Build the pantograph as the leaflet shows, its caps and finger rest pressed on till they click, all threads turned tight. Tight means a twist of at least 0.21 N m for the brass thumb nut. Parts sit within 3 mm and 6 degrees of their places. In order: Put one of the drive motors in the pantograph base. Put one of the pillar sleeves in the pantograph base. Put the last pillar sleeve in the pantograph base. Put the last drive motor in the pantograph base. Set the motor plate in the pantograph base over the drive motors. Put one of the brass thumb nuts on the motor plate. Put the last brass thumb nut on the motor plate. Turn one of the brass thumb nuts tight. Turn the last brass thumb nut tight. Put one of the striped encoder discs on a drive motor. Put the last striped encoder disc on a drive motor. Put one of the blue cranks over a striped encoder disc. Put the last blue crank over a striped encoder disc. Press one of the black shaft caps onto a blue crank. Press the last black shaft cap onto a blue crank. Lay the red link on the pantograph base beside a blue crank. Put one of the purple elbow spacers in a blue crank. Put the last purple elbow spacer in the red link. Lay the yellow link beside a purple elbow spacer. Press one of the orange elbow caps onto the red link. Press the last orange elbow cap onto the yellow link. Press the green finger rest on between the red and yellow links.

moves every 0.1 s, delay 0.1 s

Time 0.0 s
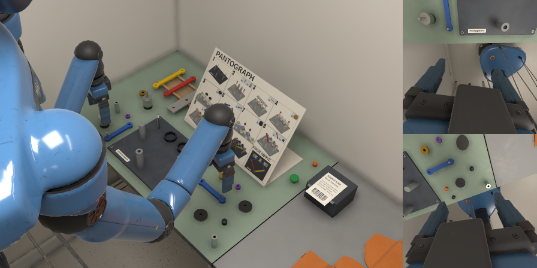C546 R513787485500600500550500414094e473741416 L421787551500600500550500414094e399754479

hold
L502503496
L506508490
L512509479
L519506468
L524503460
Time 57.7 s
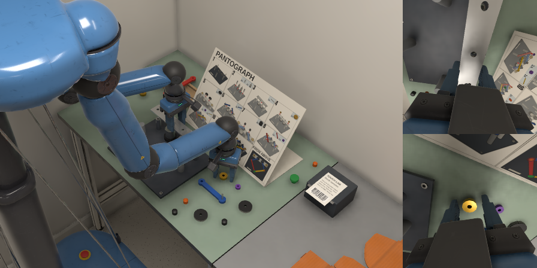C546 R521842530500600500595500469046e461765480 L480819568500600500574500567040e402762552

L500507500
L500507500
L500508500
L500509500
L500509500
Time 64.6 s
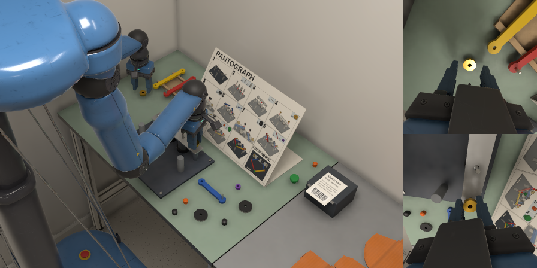C546 R497822550500600500548500588026e454766482 L445838635500600500595500469047e396759576

R500506500 L500512500
R500504500 L500507500
L500504499
hold
hold
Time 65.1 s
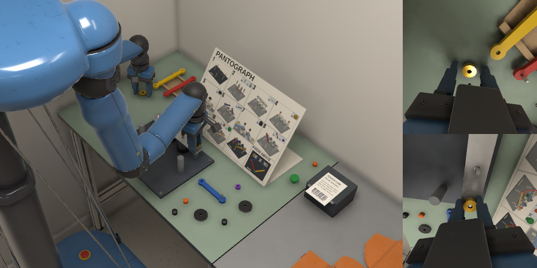C546 R497824550500600500548500588026e454766482 L445842635500600500595500469047e397758577

L499500500
hold
L500500500
hold
L500499500500500500460
L500499500500500500460
L500500500500500500460
L500500500500500500460
L500499500500500500470
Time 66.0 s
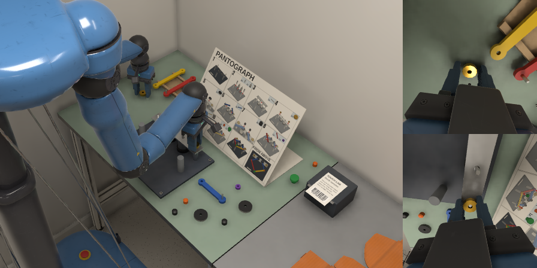C546 R497824550500600500548500588026e454766482 L445842635500600500595500469028e397758577

hold
L500496498500499500500
L501491496500498500500
L505484488500495500500
L510478475500490500500
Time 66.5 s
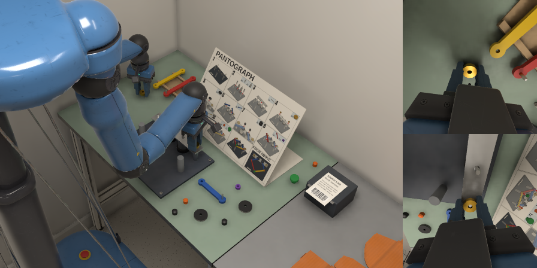C546 R497824550500600500548500588026e454766482 L446839634500600500596500471027e396760574

L513476464500486500500
L516476458500483500500
L517477455499482500500
L517478455499482500500
L518478455500481500500
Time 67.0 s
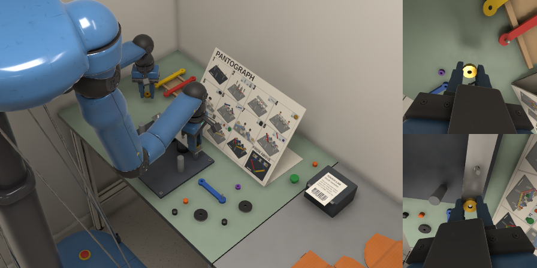C546 R497824550500600500548500588026e454766482 L455825610500600500600500504027e391764562

L518478455500481500500
L516481459499483500500
L513486466499486500500
L510491474499489500500
L507496480499492500500
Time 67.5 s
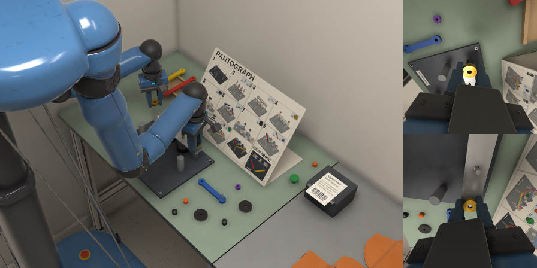C546 R497824550500600500548500588026e454766482 L462816591500600501595500531027e391765556

L505502487500495499500
L502508494
L500508498500499500500
hold
hold
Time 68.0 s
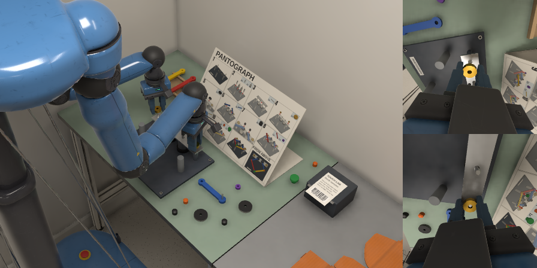C546 R497824550500600500548500588026e454766482 L464818587500600500593500537027e390765555

L500500500
hold
L500501500
L500504500
L500506500
L500506500
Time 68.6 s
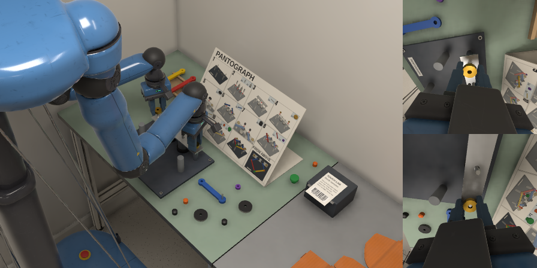C546 R497824550500600500548500588026e454766482 L464820587500600500593500537027e390765555

L500506500
L500506499
L500506499
L500506500
L500504500
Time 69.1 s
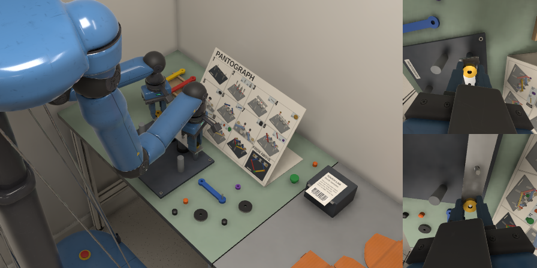C546 R497824550500600500548500588026e454766482 L464824587500600500593500537027e390765555

hold
hold
R499501499500523500500 L500501500500522500500
R499501499500546500500 L500501500500545500500
R499501499500553500500 L500501500500552500500
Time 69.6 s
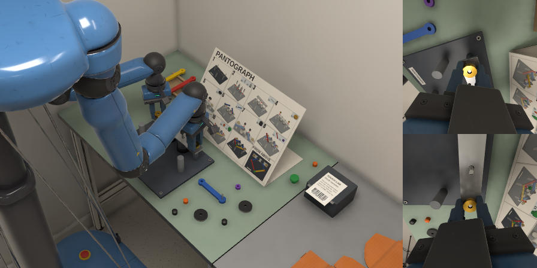C546 R497824550500600500581500559026e454766482 L464824587500600500600500495027e390765555

R499501499500553500500 L500501500500552500500
R499501499500553501500 L500501500500552500500
R499501499500554501500 L501501500500553500500
R499501499500554501500 L501501500500553500500
R498501499500554501500 L501501500500553500500
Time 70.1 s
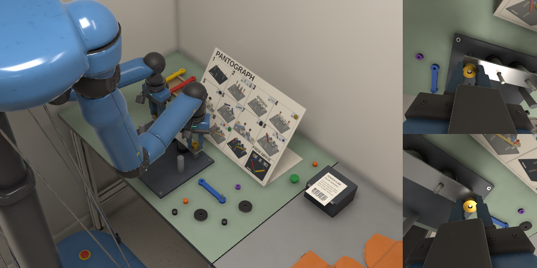C546 R497824550501600501593500462026e454766482 L463824587500600500550500413027e390765555

R498501499500554501500 L501501500500553500500
R498501499500554501500 L501501500500553500500
R498501499500554501500 L501501500500553500500
R497501499500554501500 L501501500500553499500
R497501499500554501500 L501501500500552499500
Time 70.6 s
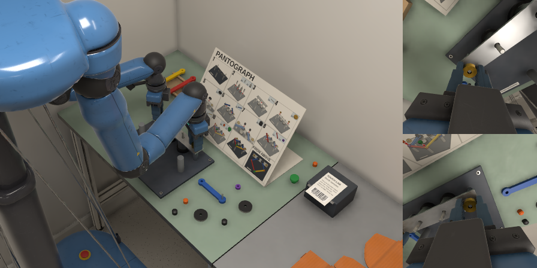C546 R497824550501600500525500403026e454766482 L463824587500600500462500407027e390765555

R497501500500554501500 L501501500500552500500
R497501500500554501500 L501501500500553500500
R497501500501554501500 L501501499500553499500
R497501500501554501500 L501501499500553499500
R497501500501554501500 L501501499500553500500
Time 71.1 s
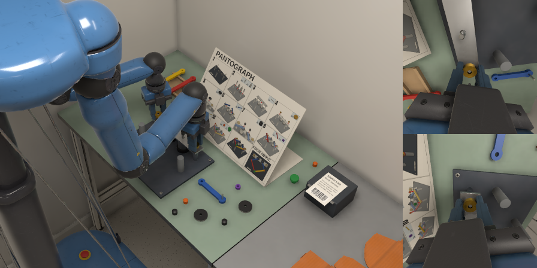C546 R497824549501600500430500429026e454766482 L464824587500600500402500482027e390765555

R498501501500554501500 L501501499500553500500
R498501501500553501500 L501501500500553499500
R498500501501553500500 L500501500500553499500
R498500501501550500500 L500501500500549500500
R498500501500531500500 L500501499500530500500
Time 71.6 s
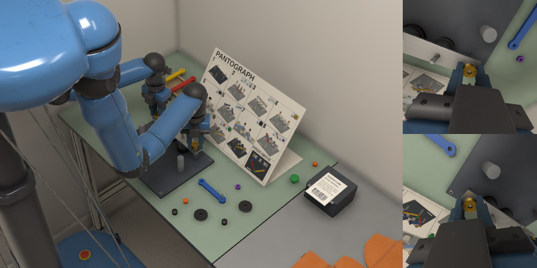C546 R497824549500600500402500521026e454766482 L464824587500600500431500572027e390765555

R499500501500511500500
L500501500499502500500
hold
hold
R499500501500500501511 L500501500500500500510
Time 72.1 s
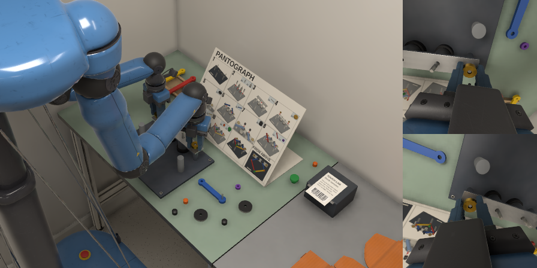C546 R497824549500600500405500530026e454766482 L464824587500600500437500578027e391765555

hold
hold
hold
hold
hold
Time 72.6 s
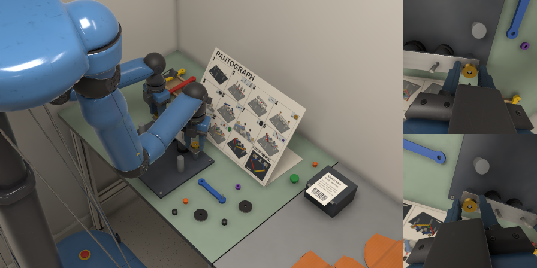C546 R497824550500600500405500530037e454766482 L464825587500600500437500578037e391765555

R500500500500496500500 L500499499500496500500
R500500500500476500500 L500499499500476500500
R500499500501454500500 L500500500500454500500
R500499500501444500500 L500500500500444500500
R500500500500442500500 L500500500500442500500
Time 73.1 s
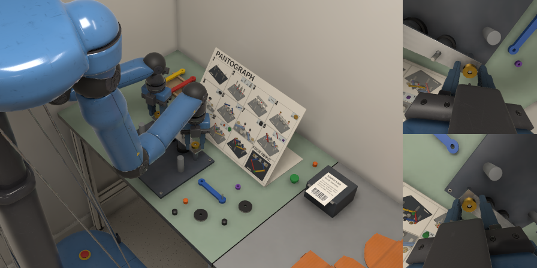C546 R497824550500600500404500472037e454766482 L464824587500600500405500530037e391765555

R500500500500443500500 L500500500500443500500
R500500500500443500500 L500500500500443500500
R500500500500442500500 L500500500500442500500
R500500500500442500500 L500500500500442500500
R500499500500443500500 L500499500500443500500
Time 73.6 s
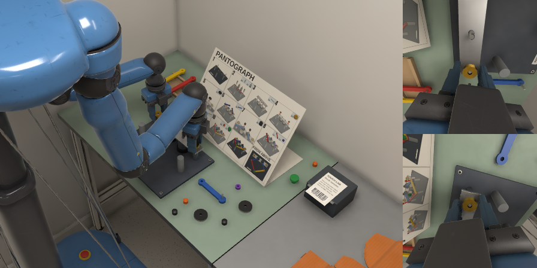C546 R497824550500600500483500402037e454766482 L464825587500600500431500428037e390765555

R500499500500443500500 L500499500500443500500
R500500500500443500500 L500500500500443500500
R500500500500442500500 L499500500500442500500
R499500500500442500500 L500500500500442500500
R499499500500443500500 L500500500500443500500
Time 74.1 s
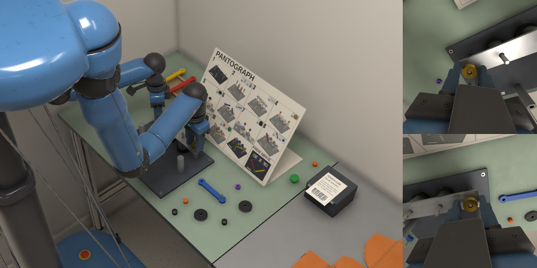C546 R497824550500600500580500440037e454766482 L464825587500600500534500406037e391765555

R500500500500443500500 L500499500500443500500
R500500500500442500500 L500499499500442500500
R500500500500443500500 L500500500500442499500
R500499500500443500500 L500500500500443499500
R500499499500442500500 L499500500499443500500
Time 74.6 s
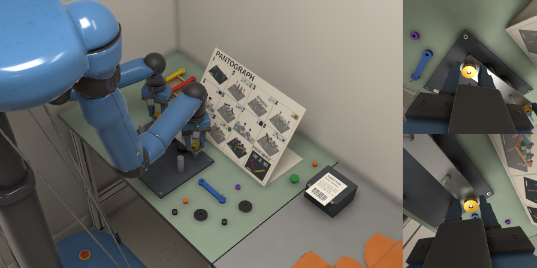C546 R497824550500600500589500545037e454766482 L464824587500600500599500488037e390765555

R500500500500442500500 L500500500499442500500
R500500500500443500500 L500500500500442500500
R500500500500443500500 L500499500500443500500
R500500500500443500500 L500499499500443500500
R500500500500442500500 L500500499500443500500
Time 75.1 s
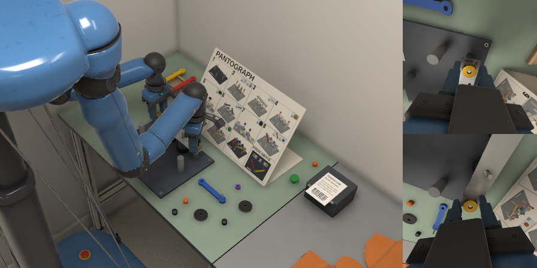C546 R497824550500600500500500600037e454766482 L464824587500600500555500583037e391765555

R500499500501442500500 L499500500500443500500
R500499500501447500463 L499500500500446500463
R500500499500467500500 L500499500500467500500
L500499500500489500500
L500500500
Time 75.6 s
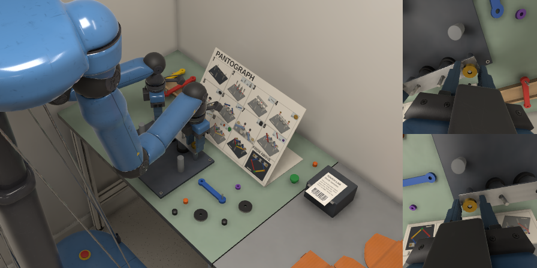C546 R497824550500600500432500574033e454766482 L464824587500600500485500599028e391765555

R500499500500500500500
hold
R499499501500504500500 L500500500500504500500
R499499501500525500500 L500500500500525500500
R499499501500546500500 L500500500500547500500
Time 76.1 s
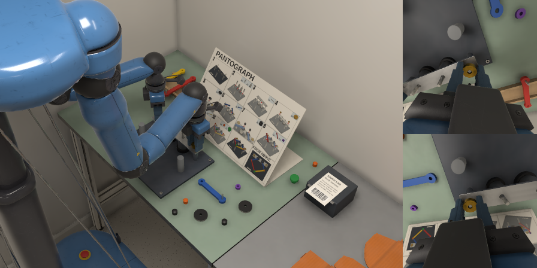C546 R497824549500600500445500584026e454766482 L464824587500600500501500600027e391765555

R499499500500556500500 L500500500500556500500
R499500500500558500500 L500500500500557500500
R499500500500558500500 L500500500500557500500
R499500500500557500500 L500500500500557500500
R499500500500557500500 L500500500500558500500
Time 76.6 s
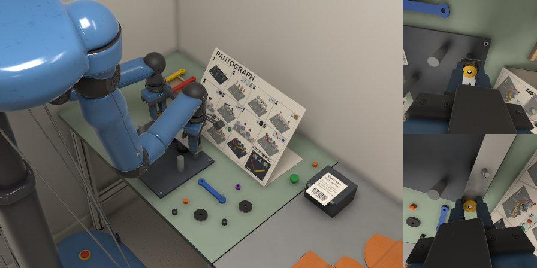C546 R497824550500600500549500587026e454766482 L464824587500600500589500545027e391765555

R499500499500557500500 L500500500500558499500
R499500499500558500500 L500500500500558499500
R499500499500558500500 L500500500500557500500
R499500499500558500500 L501500500500557500500
R499500499500557500500 L501500500500558500500
